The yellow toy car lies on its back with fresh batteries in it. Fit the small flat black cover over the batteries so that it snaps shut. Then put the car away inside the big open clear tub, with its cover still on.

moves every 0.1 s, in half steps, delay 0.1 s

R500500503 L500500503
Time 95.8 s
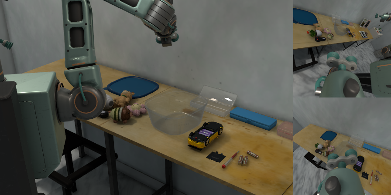C525 R512607593509555583599489496040e448543547 L359622636585553498518466408040e276583567

R508520497497498494500e514498496 L500500500
R523554486491496486500e533502508
R537584480485496475500
R546600479478494467500
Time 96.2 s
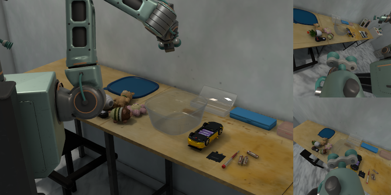C525 R515615592512558581598482499040e451543548 L359622636585552498518466408040e276583567

R546604479473492462500
R541600478468492461500e538540572
R537594480468492461500e527546578
R536588481468492461500e522548571
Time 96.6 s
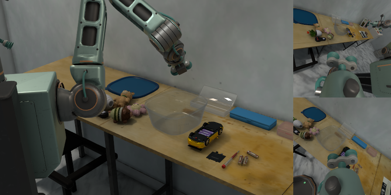C525 R524636588525568569590457510040e461549560 L359622636585553498518466408040e276583567

R536586481467492462500e519548563
R536584481466492464500
R536586481464490465500
R535586483463490467500
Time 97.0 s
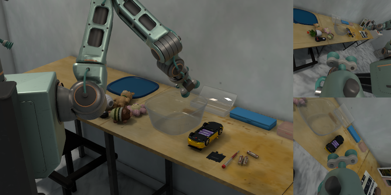C525 R532655584540574554574439528040e466560574 L359622636585553498518466408040e276583567

R535590483460488472500
R535592483457486485500e507600573
R537596482457482499500e526596558
R539602481458480511500
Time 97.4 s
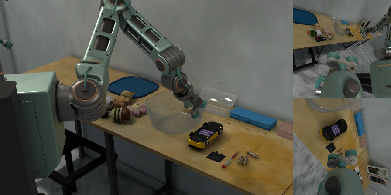C525 R540674580548580536560441554040e469578590 L359622636585553498518466408040e276583567

R540606480461478519500
R537606480467480522500
R530592484477486520500e562570502
R522574488485492516500e548558500
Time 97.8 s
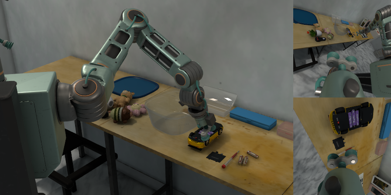C525 R548697576532593519556465575040e482596595 L359622636585553498518466408040e276583567

R512544492493498510500e532538497
R504518496e511512499
R500502500500500500500
hold
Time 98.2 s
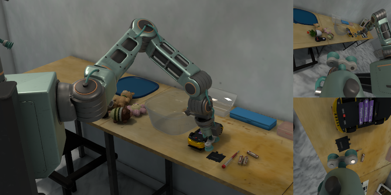C525 R550705575526595515556473578040e489605595 L359622636585553498518466408040e276583567

hold
hold
R504516501492500512460
R509534502486500522500
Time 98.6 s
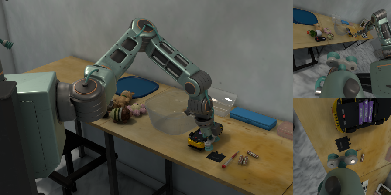C525 R550705575525596515556473578040e489605595 L359622636585553497518466408040e276583567

R510540504482502526500
R509536502480502528500
R506534503482500526500
R503536500481500524500
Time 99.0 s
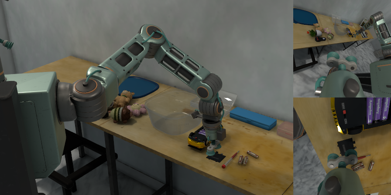C525 R552713576506600501560496580000e496610592 L359622636585553498518466408040e276583567

R503534500487500518500
R503532500492500512500
R500526500
R499518499499500501500
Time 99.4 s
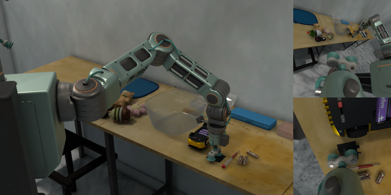C525 R553721576494600492560510580000e503616589 L359622636585553498518466408040e276583567

R500508500
hold
R500502500
hold
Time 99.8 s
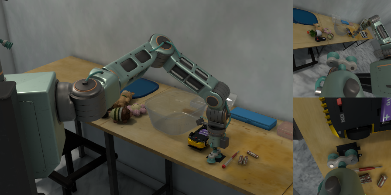C525 R553722576495600493560509580000e503618589 L359622636585553498518466408040e276583567

R500498500
R500480500e494492503
R499456501499500501500e488474505
R497434506501502499500e483456504
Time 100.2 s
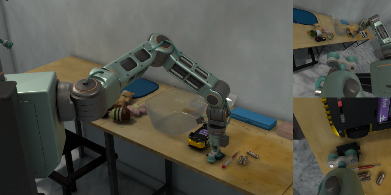C525 R553719576495600493560509580000e503617589 L359622636585553497518466408040e276583567

R495424514506502497500e473444506
R491432540506502497500
R485452567506502497500
R483474584503504497500
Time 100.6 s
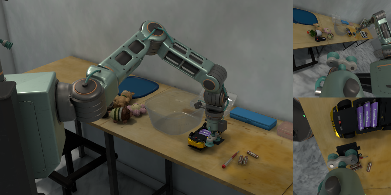C525 R551705582497600497561504579000e498606591 L359622636585553498518466408040e276583567

R482494589
R484504580500502500500
R485510567500502500500e484512512
R490516544
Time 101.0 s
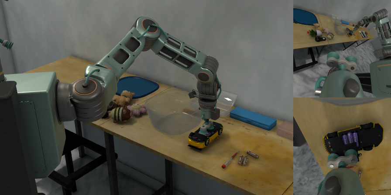C525 R547704600498600498563503578000e492603593 L359622636585553497518466408040e276583567

R494522527
R498518511
R500512503
R500506500
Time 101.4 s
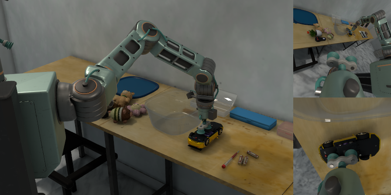C525 R546708605498600498563503578000e491607594 L359622636585553497518466408040e276583567

hold
R499500499
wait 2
R500500500499500501500
hold
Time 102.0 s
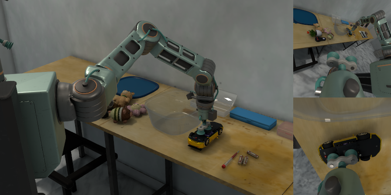C525 R546708605498600498563502578000e491607594 L359622636585553498518466408040e276583567

hold
R499504499
R498508496
R500512497
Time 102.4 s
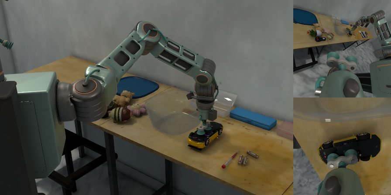C525 R546708605498600498563503578000e491608594 L359622636585553497518466408040e276583567

R500512500
R500512500
R499512499
R499512499501502499500
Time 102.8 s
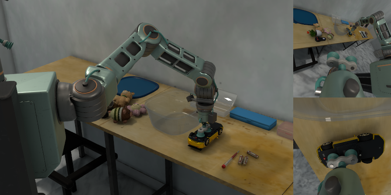C525 R546711605498600498563503578000e492609595 L359622636585553497518466408040e276583567

R500512500501502499500
hold
R503512500500500500500
hold
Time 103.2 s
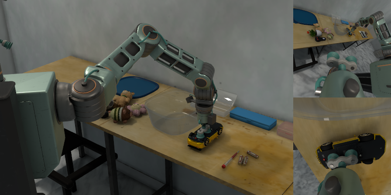C525 R546712604499600500564501577000e492610595 L358622636585552498518466408040e276583567

hold
R501488501
R501462501
R501430501
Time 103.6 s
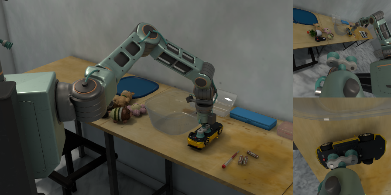C525 R546710604499600500563501577000e491609595 L359622636585553497518466408040e276583567

R500406500e481440491
R496392504e475434489
R491394513e472432486
R476410538499504501500e467440489
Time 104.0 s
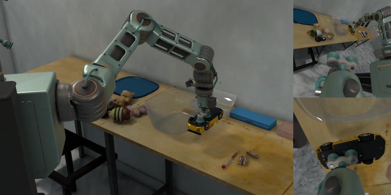C525 R545691605500600500563500577000e487597593 L359622636585553498518466408040e276583567

R462428560499508501500e463454493
R447454576499508501500e459472501
R438476587500508500500
R437494591500510500500
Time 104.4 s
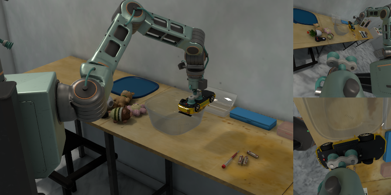C525 R536679617499600499567501574000e480588592 L359622636585553497518466408040e276583567

R438502590500510500500
R441504584501510501500
R447504576501508501500
R457502563501506501500
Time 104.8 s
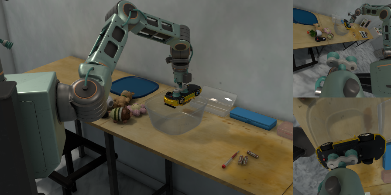C525 R523680635499600499572502569000e475589594 L359622636585553498518466408040e276583567

R466500547
R482498526501502499500
hold
hold
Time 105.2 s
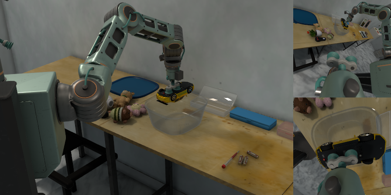C525 R518681644499600499574501568000e473591596 L359622636585553498518466408040e276583567

hold
R501524501e499520510
R501552501e501540517
R504572501
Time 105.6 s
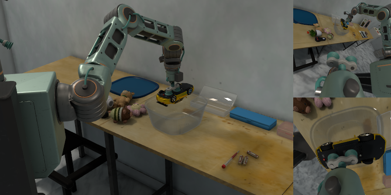C525 R517685644499600499574501568000e473592596 L359622636585553498518466408040e276583567

R504576501
R503574500
R501566499503500500500
R501554499
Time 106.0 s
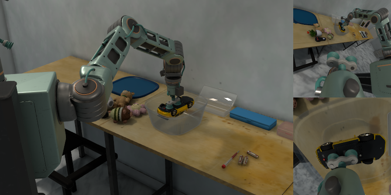C525 R518701644499600499574502568000e475603600 L359622636585553498518466408040e276583567

R501542501
R501532501
R500522500
R501510499
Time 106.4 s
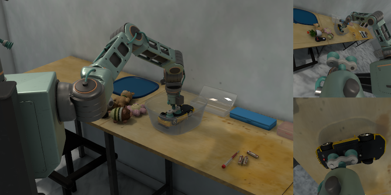C525 R518710644499600500574501568000e476610601 L359622636585553498518466408040e276583567

hold
hold
hold
R501500501500500500530
hold
